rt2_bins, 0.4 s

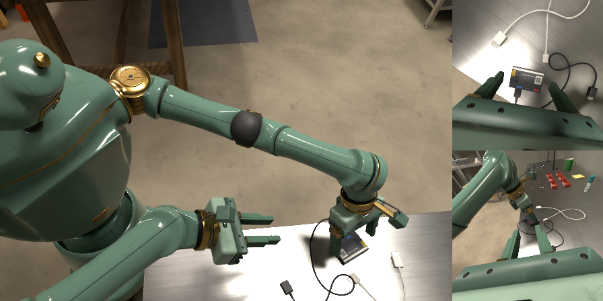R 610 164 176, 59 70 -41, 79 -61 8, 32. L 753 316 49, 31 -14 -94, -37 -93 1, 93. Camera 705 -74 765, -38 45 -80, 77 64 -1

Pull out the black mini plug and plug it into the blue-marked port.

0 128 127 128 128 128 128 181 114 133 164 128 128 128 39
